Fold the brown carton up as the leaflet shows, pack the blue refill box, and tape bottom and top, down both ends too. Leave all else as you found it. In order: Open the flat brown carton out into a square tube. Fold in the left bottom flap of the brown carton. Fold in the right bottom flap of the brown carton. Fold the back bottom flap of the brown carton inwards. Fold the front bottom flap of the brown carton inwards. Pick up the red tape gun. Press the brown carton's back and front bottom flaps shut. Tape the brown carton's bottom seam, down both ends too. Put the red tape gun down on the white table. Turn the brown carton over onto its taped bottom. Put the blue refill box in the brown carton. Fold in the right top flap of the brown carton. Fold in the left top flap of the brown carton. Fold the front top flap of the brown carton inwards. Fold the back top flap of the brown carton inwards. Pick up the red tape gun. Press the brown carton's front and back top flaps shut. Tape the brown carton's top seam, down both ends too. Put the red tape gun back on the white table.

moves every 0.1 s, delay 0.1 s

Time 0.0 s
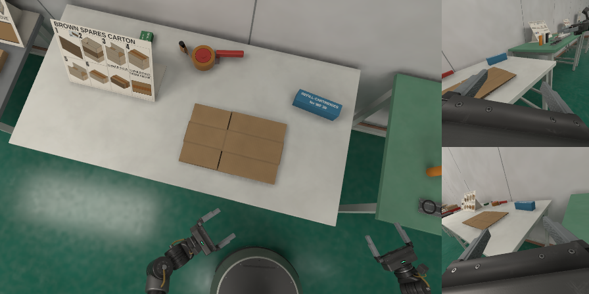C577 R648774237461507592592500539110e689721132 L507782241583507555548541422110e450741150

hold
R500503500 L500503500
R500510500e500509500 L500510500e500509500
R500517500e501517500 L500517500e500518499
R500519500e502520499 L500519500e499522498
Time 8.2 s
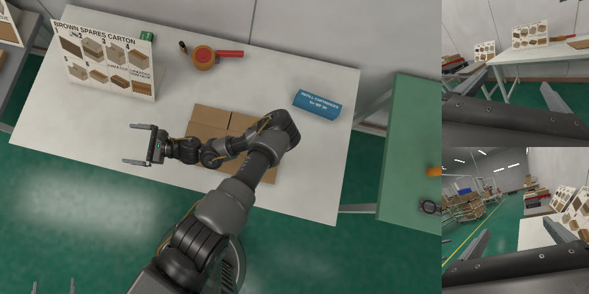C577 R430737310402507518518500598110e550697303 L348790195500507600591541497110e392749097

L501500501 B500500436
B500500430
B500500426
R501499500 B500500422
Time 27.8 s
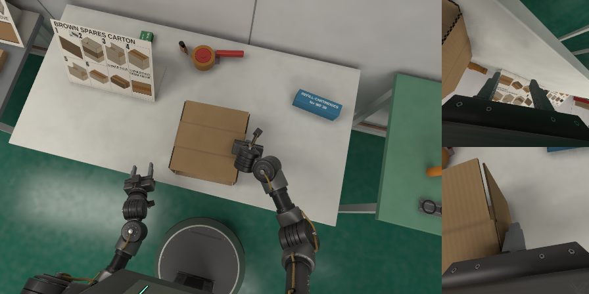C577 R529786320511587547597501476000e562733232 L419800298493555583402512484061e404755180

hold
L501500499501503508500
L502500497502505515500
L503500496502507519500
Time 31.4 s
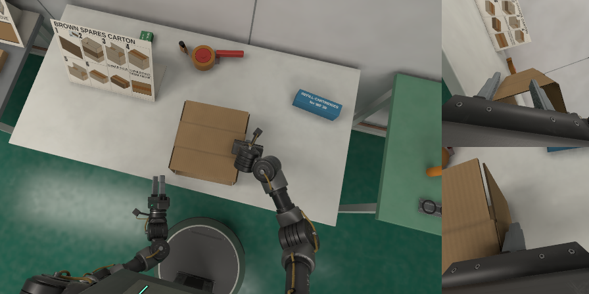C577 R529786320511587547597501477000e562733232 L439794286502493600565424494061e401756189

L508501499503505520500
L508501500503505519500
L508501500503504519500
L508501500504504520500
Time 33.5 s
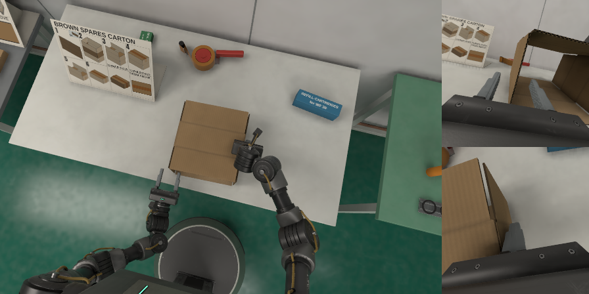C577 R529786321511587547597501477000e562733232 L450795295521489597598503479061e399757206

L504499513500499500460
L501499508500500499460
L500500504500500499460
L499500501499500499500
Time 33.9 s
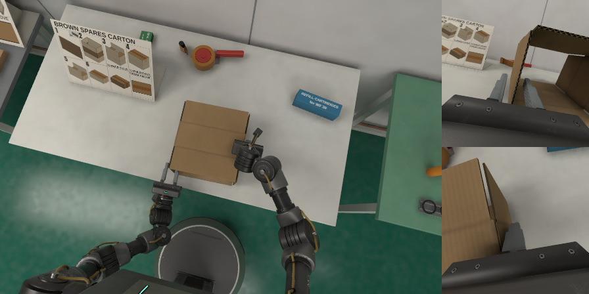C577 R529786321511587547597501476000e562733232 L451794300520489597598502480012e401757208

L499500500499500499500
L498500501
L497501501500499498500
hold
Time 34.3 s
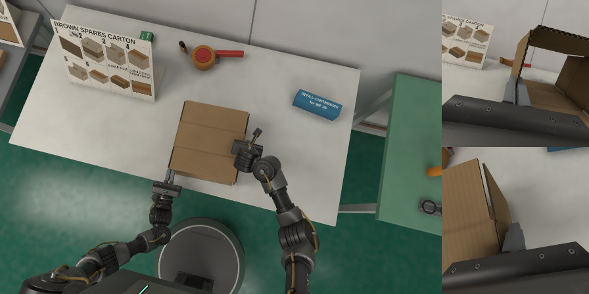C577 R528786321511587547597500476000e562733232 L451794300520489597598502480003e401757208

hold
hold
R504497500
R510492498502500499500
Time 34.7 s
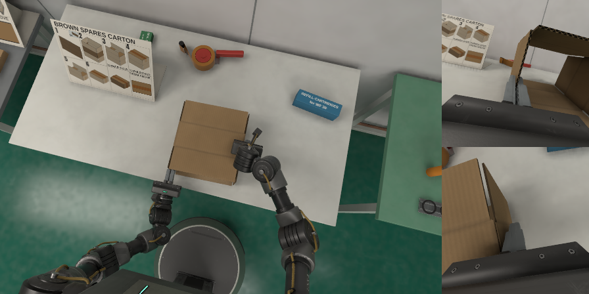C577 R529786320512587548597500476000e562733232 L451794300520489597598501480003e401757208

R525487493507499501500
R540484486511498504500
R546483477514497506500e558503452 L501500499
R541483471515495507500e558500445 L501500499499500500500
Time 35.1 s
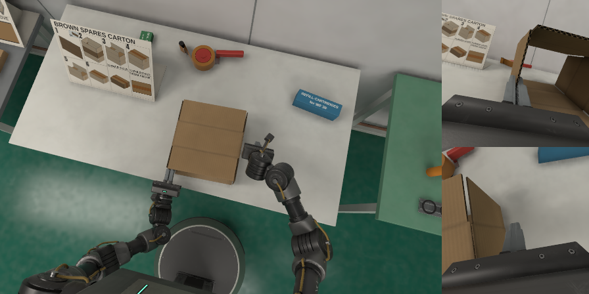C577 R544779314505579561597509479000e578734220 L451794300519489598598501481002e401757208

R525488465514492508500e552497441
R510493463514491509540e542496440
R496501466515492509540e526501443
R489508470515493508540e511507449
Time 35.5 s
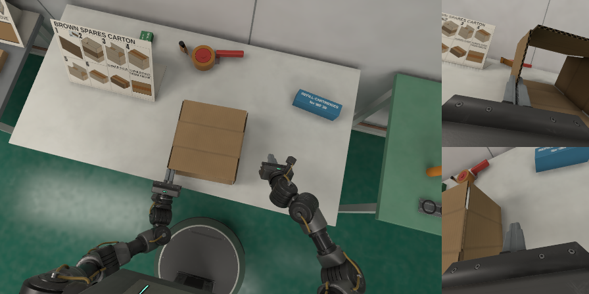C577 R548777301490568573597522492000e596733197 L451794300519490598598500480002e401757208

R486513474515495506540e498513454
R486516475515498503540
R485517473516500499533 L500500500
R484516470517501496500
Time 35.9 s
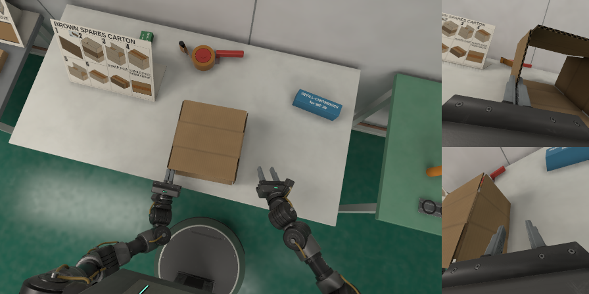C577 R543783290484551584596528502056e593739180 L451794300519490598598501481002e401757208

R481514467518503494500
R478512466518504493500
R474512470518505493500
R474512477518506493500
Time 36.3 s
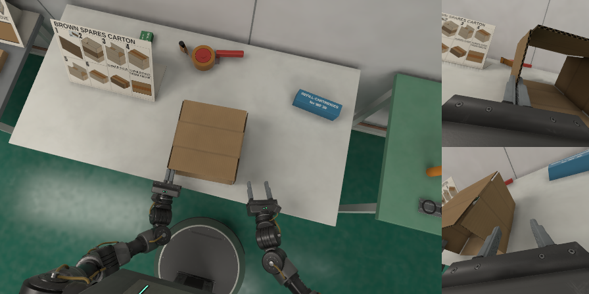C577 R533788276492527596598518503061e579748165 L451794300519490598598501481002e401757208

R473514483518507493500
R473514488518509494500
R473514493517510494500
R473512497515511493500
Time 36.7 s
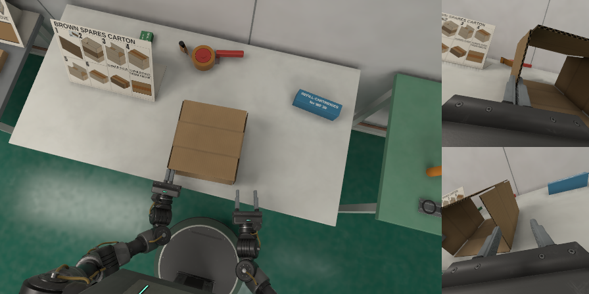C577 R524793271503505600599510496061e555756162 L451794300519490598598500481002e401757208

R473508504513513493500
R473505507510514495500
R481502506506509497500
hold
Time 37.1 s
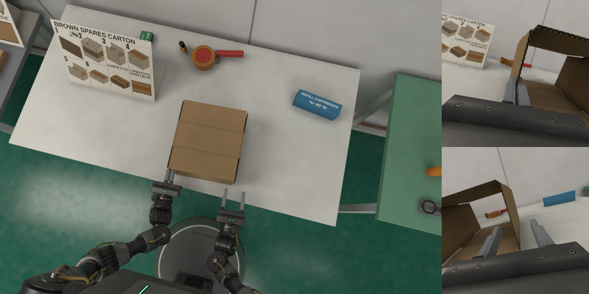C577 R513796273519489598598504481061e527757170 L451794300520489598598500480002e401757208

R501500500500501500500
R502500500
hold
R501499507
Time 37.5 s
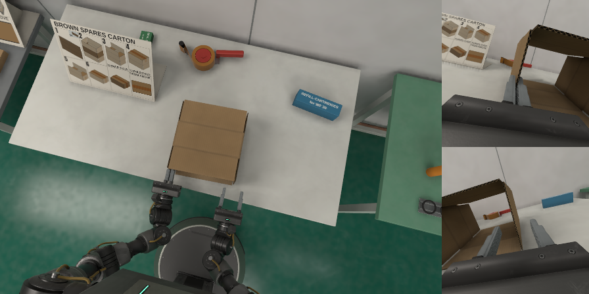C577 R514796273520489597598504480061e527757170 L451794300519490598598501481002e401757208

R502498518500499499500
R504497525 L499500500
R505498526499499498500 L500500499
R503498522499499499460
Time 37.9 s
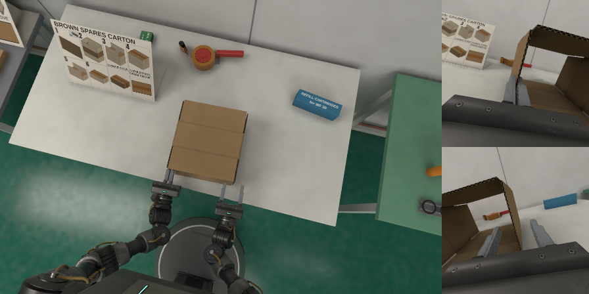C577 R515795283519489598598502482061e527757177 L451794300519490598598500480002e401757208

R502498517499500499460
R501499510500500499460 L499500499
R500499505500500499460 L499500499500499499500
R500500501500500499469 L499500499
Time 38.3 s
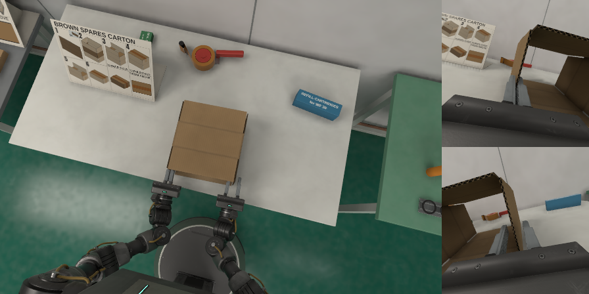C577 R516794287518489598598501482016e527757181 L451794299519489598598500481002e401757208

R500500500
R500500500 L500500499
L499500499
hold
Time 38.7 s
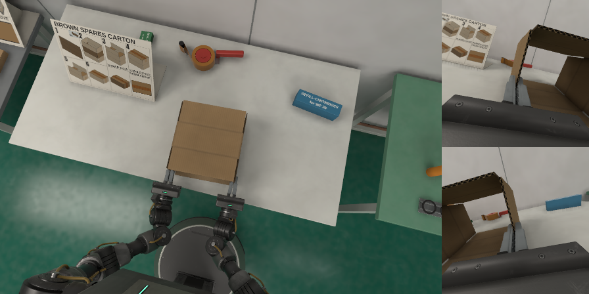C577 R515794287518489598598501482003e527757181 L450794299519489598598500481002e401757208

hold
R500500500
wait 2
R502490501496497500500 L498491502496503500500
R504481502493493501500 L496481503493506501500
R505476500492491502500 L495475503491509501500
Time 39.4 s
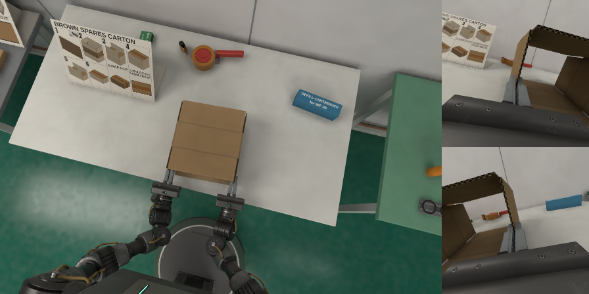C577 R516791288514495599599500486003e537758178 L450791300523495597597500477002e392756209

R504476500492492503500 L495475503492509501500
R504476501492492503500 L495476504491509500500e455484518
R504477502492492503500 L495476505491508500500
R505478503493492503500 L496477506492509500500
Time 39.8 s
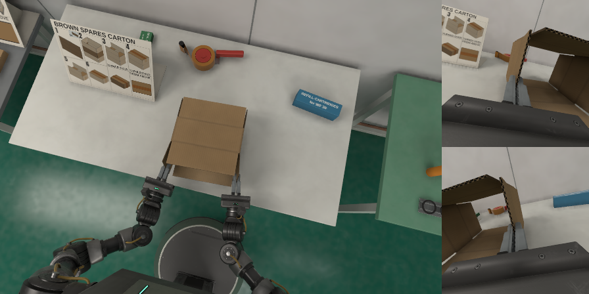C577 R517781288502508600600504498003e555756174 L448782301534508594594497466002e373750215

R505478503493492503500 L496477506492509499500
R505480503493492504500 L496479506491509499500
R504482503492492504500 L495480507491509499500
R504483504492492504500 L495483507491509499500
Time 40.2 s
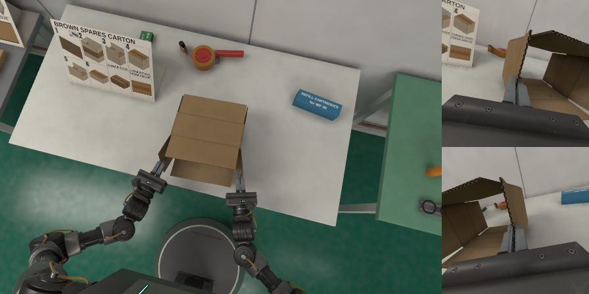C577 R519774289492518598599509507003e568753175 L446774303545518588590492456002e359741223

R504483504492492504500 L496483508491509498500
R505485504493492505500 L496484509491509498500
R505486504493493505500 L496485509491509498500
R505486505492493505500 L496486509491508498500
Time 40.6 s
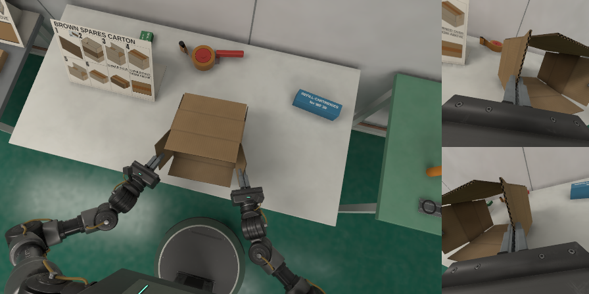C577 R521768291480528594597516516003e580747180 L445768306555528578583484447003e348729232

R504485505491493506500 L496484510490508498500
R502483507488496506500 L498481512487506500500
R501479508485499505500 L500478514484505502500
R500478510483500505500 L501478516482504503500
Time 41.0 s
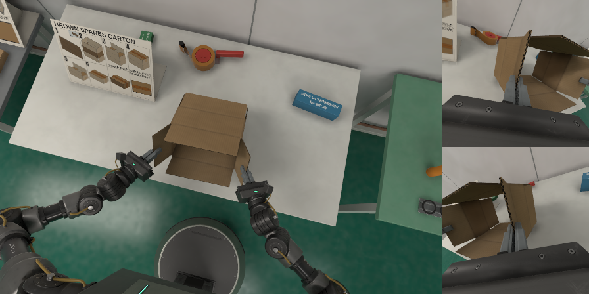C577 R522760293471543586594528518003e590740189 L444760311562543565578473443003e342716243

R499479510483500506500 L501479518482504503500
R500482511483500506500 L501481519482504503500
R500485511483501506500 L501484520482504503500
R501488512483501506500 L502487521482504503500
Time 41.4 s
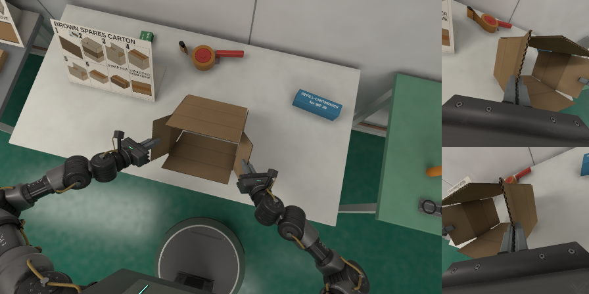C577 R522753297469558575592537509003e597727210 L444754318563558551577464447003e343704257

R501490512482502506500 L502489521482504504500
R500492512482503505500 L504491522482503506500
R499495511481505503500 L505494522483502508500
R499497512481505501500e487464545 L507496523483502510500
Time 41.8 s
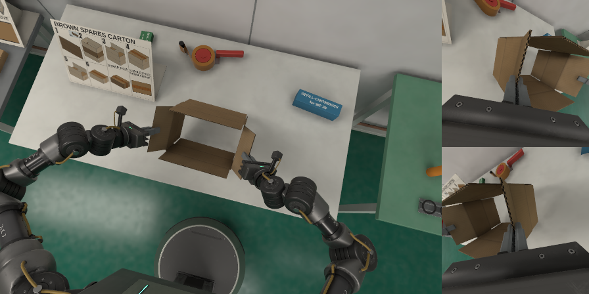C577 R522750302468573560590544494003e594714229 L445750326560573532577457453002e354697272

R499499512481505501500e490459541 L508499522484502510500
R499502512481505502500e491458535 L509501523484503511500
R500505511482505503500e489462529 L509505522485503511500
R500507511483505503500e487466525 L511507522485504511500e562470533
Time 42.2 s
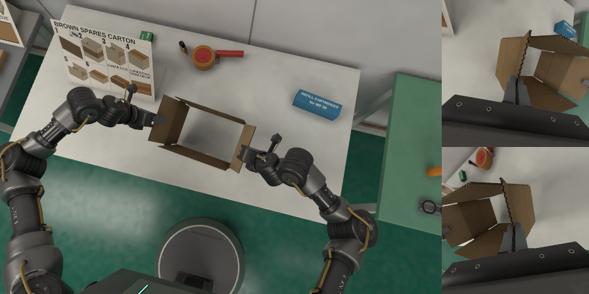C577 R521750307471587540588541475003e589697244 L448751336549587511582459460002e374689287

R500508510484504503500e485471523 L511509521486503511500e568466529
R497505502490497501500e491478515 L510504521491496507500e552473519
R493502491497489500500e498489505 L510501519497489503500e527487507
R488500483500484500500e502497500 L510500516500484500500e511495503
